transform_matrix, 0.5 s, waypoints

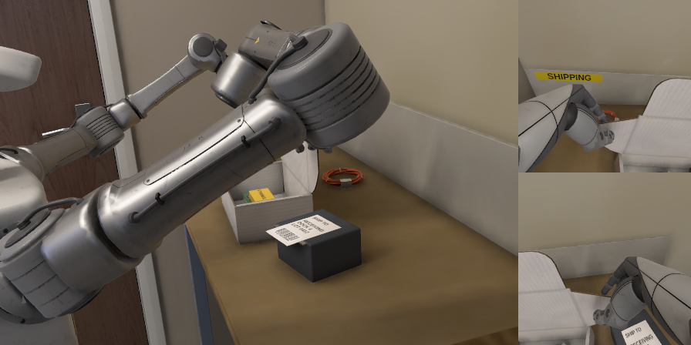R 623 -98 204, 42 45 -79, 74 -68 0, 20, tips 14 23 134, 17 71 135, 7 47 80, -11 43 71. L 762 212 203, -7 -61 -79, -99 11 0, 5, tips 16 -34 134, 17 -64 136, 7 -47 80, -11 -43 71. Base. Camera -45 -881 506, 53 78 -32, 81 -59 -9
right matrix: 0.530 0.737 0.419 0.623 0.581 -0.676 0.453 -0.098 0.617 0.003 -0.787 0.204; gripper: 0.020; thumb: 0.014 0.023 0.134; index: 0.017 0.071 0.135; middle: 0.007 0.047 0.080; ring: -0.011 0.043 0.071
left matrix: -0.089 -0.994 -0.065 0.762 -0.782 0.110 -0.614 0.212 0.618 -0.003 -0.787 0.203; gripper: 0.005; thumb: 0.016 -0.034 0.134; index: 0.017 -0.064 0.136; middle: 0.007 -0.047 0.080; ring: -0.011 -0.043 0.071
base: 0.000 0.000 0.000

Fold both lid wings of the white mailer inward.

right matrix: 0.529 0.737 0.420 0.623 0.581 -0.676 0.454 -0.098 0.618 0.003 -0.786 0.204; gripper: 0.007; thumb: 0.016 0.032 0.134; index: 0.018 0.061 0.136
left matrix: -0.089 -0.994 -0.066 0.762 -0.781 0.111 -0.615 0.212 0.618 -0.003 -0.786 0.204; gripper: 0.000; thumb: 0.016 -0.040 0.135; index: 0.018 -0.055 0.136
